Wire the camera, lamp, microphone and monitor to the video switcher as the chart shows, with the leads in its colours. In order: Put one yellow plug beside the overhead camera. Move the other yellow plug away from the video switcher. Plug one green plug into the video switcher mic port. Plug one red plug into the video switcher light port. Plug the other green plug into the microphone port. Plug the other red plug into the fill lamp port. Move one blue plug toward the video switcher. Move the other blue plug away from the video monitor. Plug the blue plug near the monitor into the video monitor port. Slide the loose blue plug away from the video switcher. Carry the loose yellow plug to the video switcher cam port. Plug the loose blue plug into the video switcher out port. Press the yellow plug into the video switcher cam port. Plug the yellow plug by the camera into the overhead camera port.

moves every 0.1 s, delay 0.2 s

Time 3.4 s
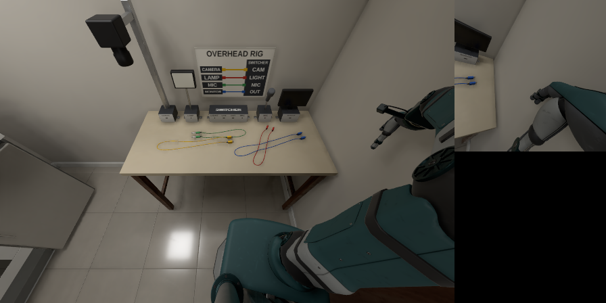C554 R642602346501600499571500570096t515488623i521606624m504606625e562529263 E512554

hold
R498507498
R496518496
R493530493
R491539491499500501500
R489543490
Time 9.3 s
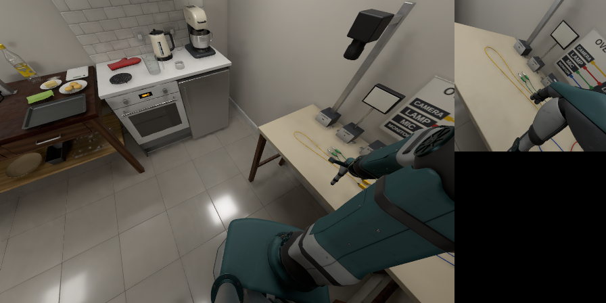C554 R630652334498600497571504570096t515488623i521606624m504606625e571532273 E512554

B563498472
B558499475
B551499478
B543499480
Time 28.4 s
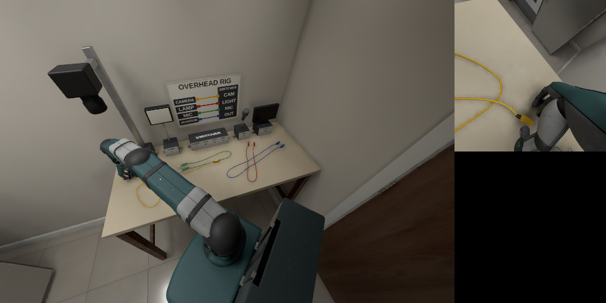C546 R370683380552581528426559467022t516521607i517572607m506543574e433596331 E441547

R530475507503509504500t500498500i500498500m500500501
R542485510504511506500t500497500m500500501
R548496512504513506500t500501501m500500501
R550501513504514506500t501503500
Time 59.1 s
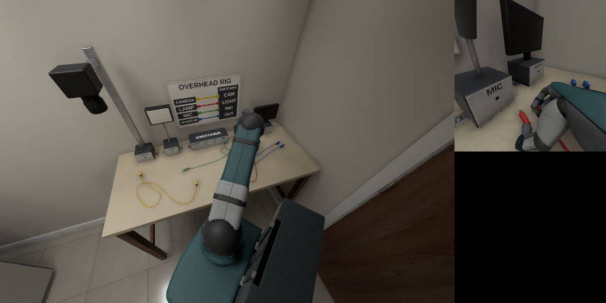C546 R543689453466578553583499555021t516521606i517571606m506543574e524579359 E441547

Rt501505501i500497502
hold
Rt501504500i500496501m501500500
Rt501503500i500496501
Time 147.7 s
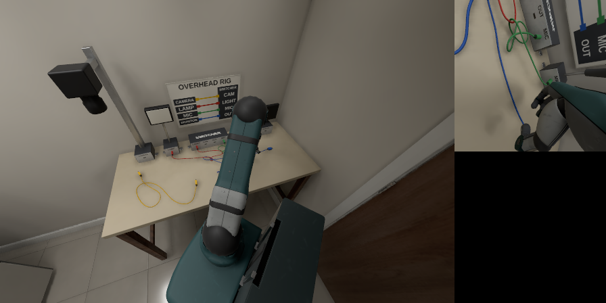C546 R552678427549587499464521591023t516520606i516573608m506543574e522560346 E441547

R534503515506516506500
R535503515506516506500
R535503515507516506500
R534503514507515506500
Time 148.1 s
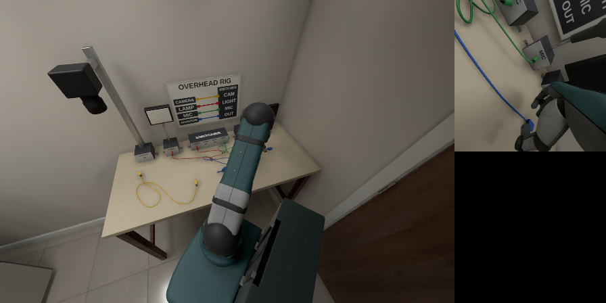C546 R566679433540592496486511598023t516520606i516573608m506543574e529567349 E441547

R530502512506513505500
R523502510505511504500
R513501505503506502500
R505500502
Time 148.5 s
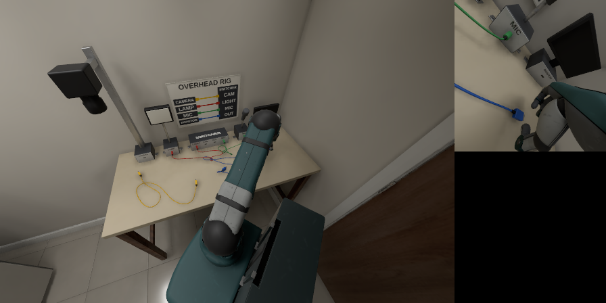C546 R579681439531595496507502600023t516520606i516573608m506543574e535574351 E441547

hold
R500500499500500500500
hold
R499500500
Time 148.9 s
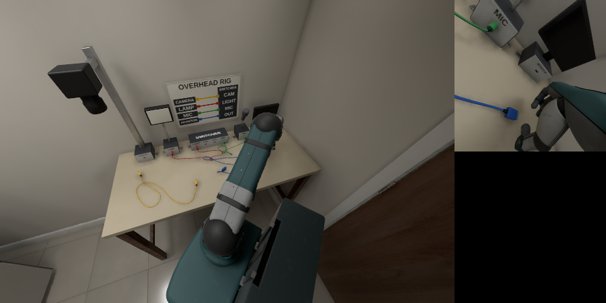C546 R581681440529596497510500599023t516520606i516573608m506543574e535575351 E441547

hold
hold
R496508501500497498500
R492516502500495497500
R492518502500496498500
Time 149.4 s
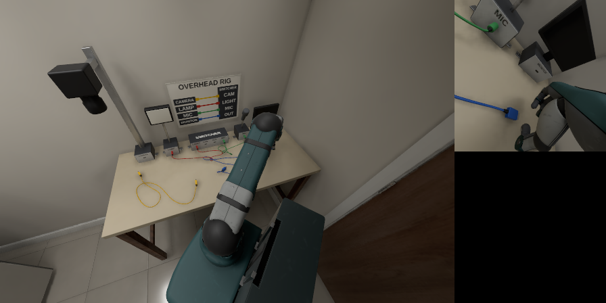C546 R581681440529596497510500600023t516520606i516573608m506543574e535575352 E441547

R495515501500498499500
R498513500
R498512501
R499507501
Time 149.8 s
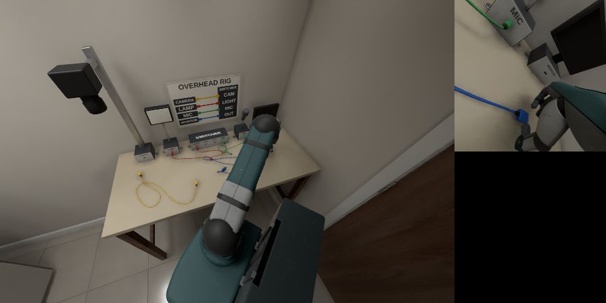C546 R578688441532595498505500600023t516520606i516573608m506543574e535579354 E441547

hold
R500500499
hold
Rt501505500i501495500
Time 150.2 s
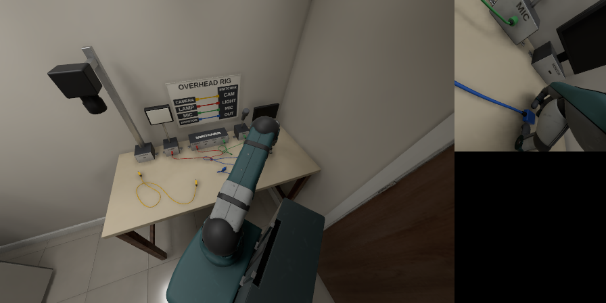C546 R578691441532595498505500600023t516520606i516573608m506543574e535580355 E441547

hold
Ri501495500
Rt500502500i500495500
Rt500502500i500495500
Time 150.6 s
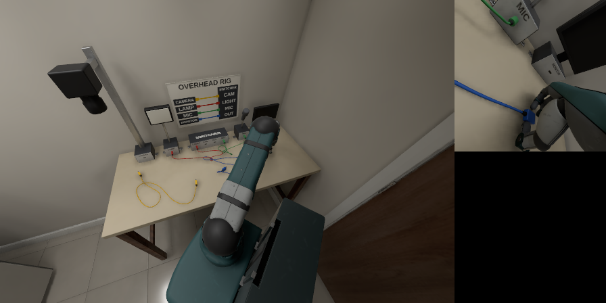C546 R578691441532595498505500600016t517525606i517568608m506543574e535580355 E441547

Rt500502500i501495500
Rt500503500i501495500
Rt500504500i500495500
Rt500502500i500497500
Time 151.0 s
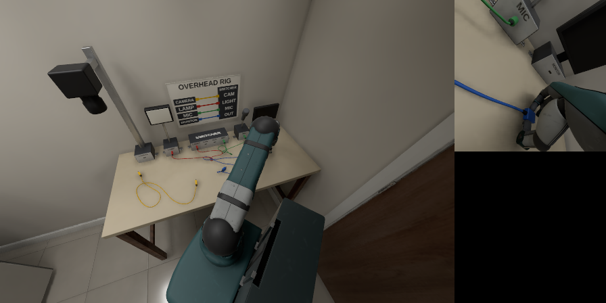C546 R578691441532595498505500600011t517527607i518563608m506543574e535580355 E441547

Rt501505497i501494496m500500499
Rt501513494i502487492m500500497
Rt502518491i504483489m500500497
Rt500513494i503486492m500500497
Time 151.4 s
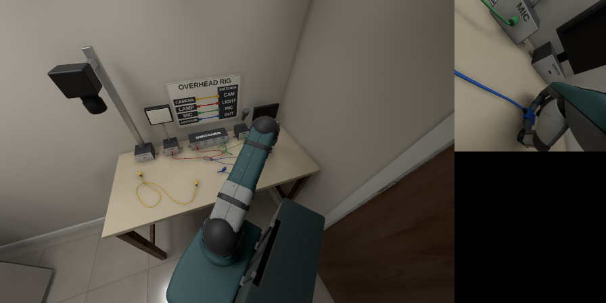C546 R578691441532595498505500600008t518530606i518561608m506543573e535580355 E441547

Rt499509496i502489494m500500497
Rt499505497i502492495m500500497
Rm500500497
Rm500500497
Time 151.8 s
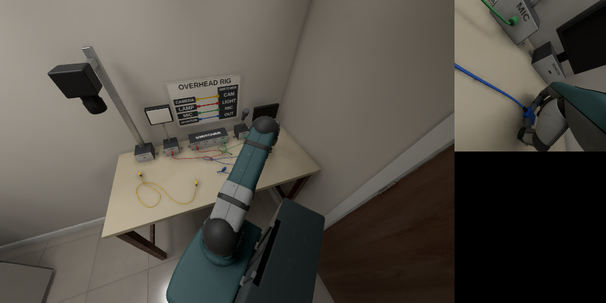C546 R578691441532595498505500600007t519531606i518562608m506543569e535580355 E441547

hold
Rm500500497
hold
hold
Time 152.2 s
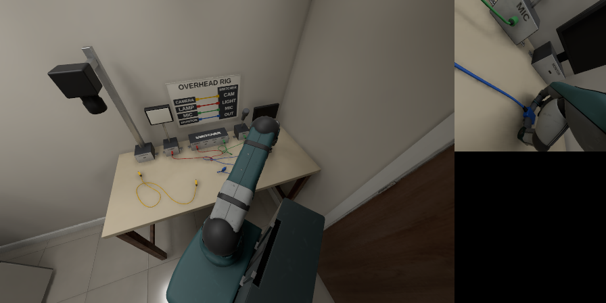C546 R578691441532595498505500600007t519531606i518562608m506543565e535580355 E441547

R500487500500499499500m500501498
R501476499498498499500
R503477494495494497500t499505497i502490495m500501499
R505485490491491495500t498504497i501491495
R506492489489489495500
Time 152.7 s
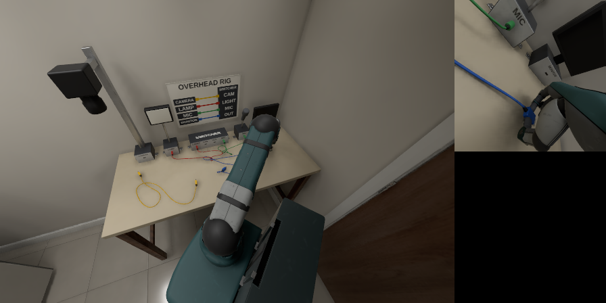C546 R578685441534594497502502600007t519531606i519562608m506544563e534575352 E441547

R507497488488487495500
R508498487488486495500
R508498486488486495500
R507498486489486496500
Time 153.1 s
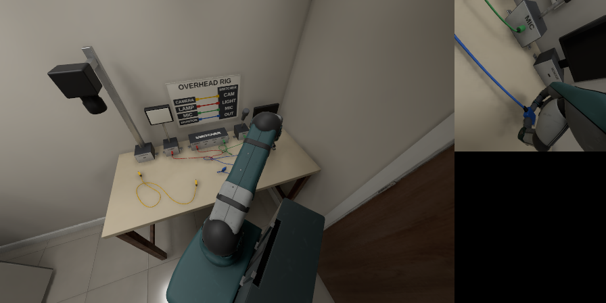C546 R581681435543590489485518597007t518531606i518562608m506545563e535574351 E441547

R507498486489486496500
R508498486489486497500
R508498486489486497500
R508499486489485498500
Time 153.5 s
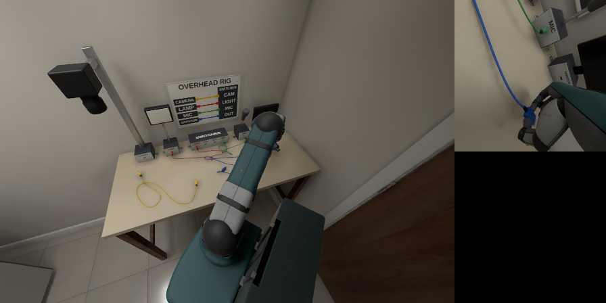C546 R585681429552584485467536588007t518531606i518562608m506545563e536573350 E441547

R508499486489485498500
R508499486490485498500
R508498485490485499500
R509498484490485500500
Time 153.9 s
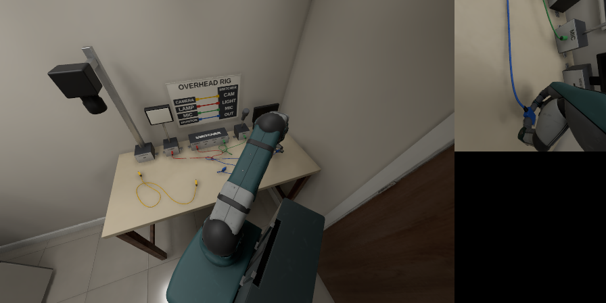C546 R588680423558580484451550572007t518531606i518562608m506545563e538574349 E441547

R509498485490484500500
R509498485490484501500
R508498485491484501500
R508498485491484502500t499505497i502489494
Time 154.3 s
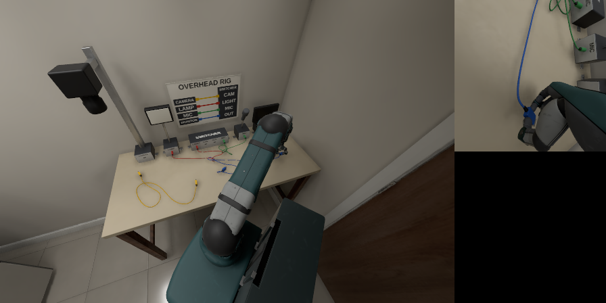C546 R592679417563577487437559550007t518531606i518562608m506545563e540574348 E441547

R506499487491484502500t499504498i502490495
R503501492492484503500
R500502496493484503500
R497502500494483503500t498504498
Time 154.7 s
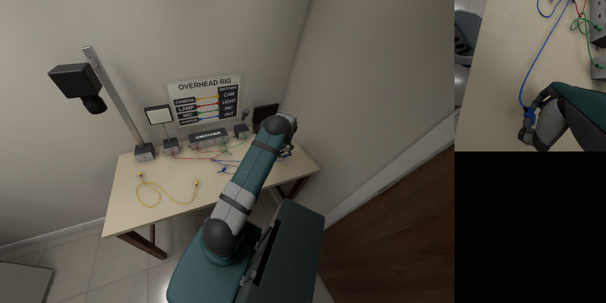C546 R595678412563577493426563525007t518531606i518562608m506545563e542575348 E441547

R494503503494483503500
R492504505494483504500
R491505507494483504500
R491505507495483504500
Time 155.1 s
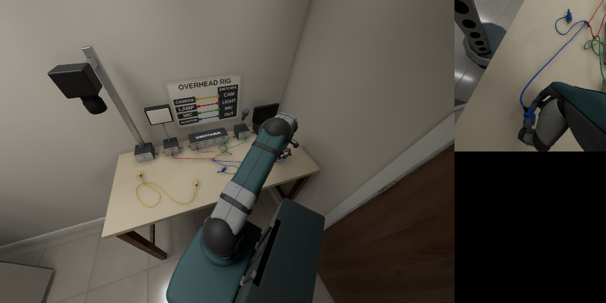C546 R593680412560580501420560500007t517531606i518562608m506545563e542579350 E441547

R491505507495483504500
R491505507495483505500
R491505508495484505500
R492506509496487504500
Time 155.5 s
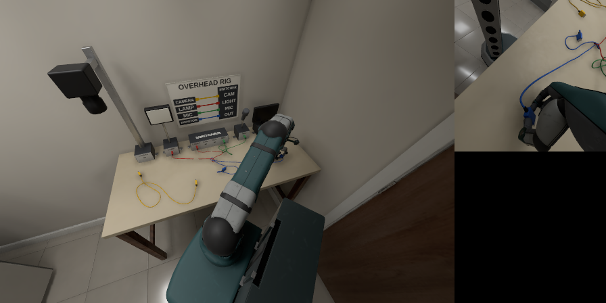C546 R589682416554584509420554474007t517531606i518562608m506545563e542585353 E441547

R493507510497489503500
R494508511499493502500
R495509513500496501500
R495509513500497500500
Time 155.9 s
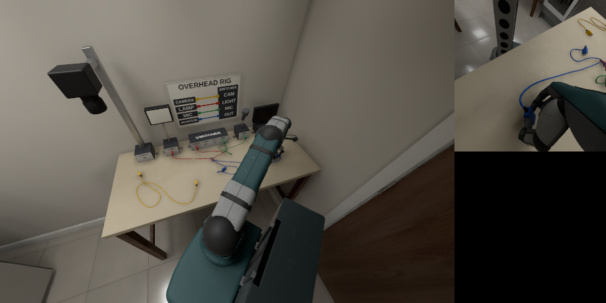C546 R585685420547587514424548456007t517531606i518562608m506545563e541593357 E441547

R495508512500498500500
R497505508
hold
Rt499506496i502489493
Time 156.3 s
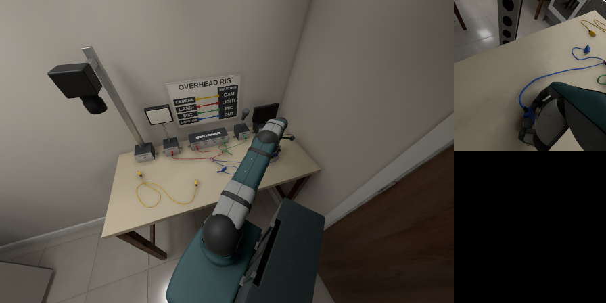C546 R583688425546587516426548453007t517531606i518562608m506545563e540600359 E441547

Rt500508495i503487492
Rt500510495i503485491
Rt500512494i503484490
Rt500514493i502482489
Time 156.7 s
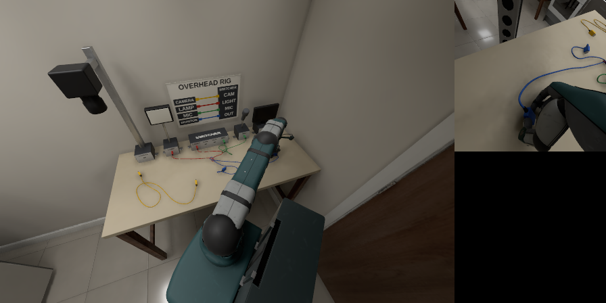C546 R583688425546587516426548453007t518531606i519562608m506545563e540600359 E441547

Rt500515492i503482488
hold
Rt500510496i502487493
Rt500503499i500497499
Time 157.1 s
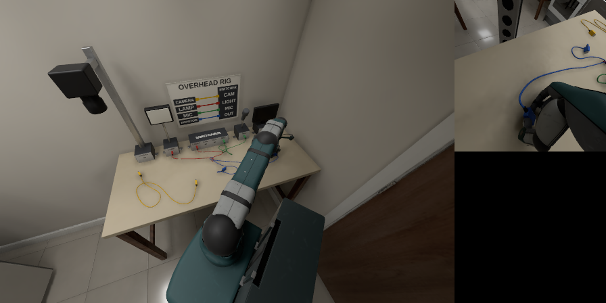C546 R583688425546587516426548453007t517531607i518561608m506545563e540600359 E441547

Rt500498500i500502500
Rt500495502i500504500
Rt499493500i499508500m500500501
Rt498487500i498518500m500499505
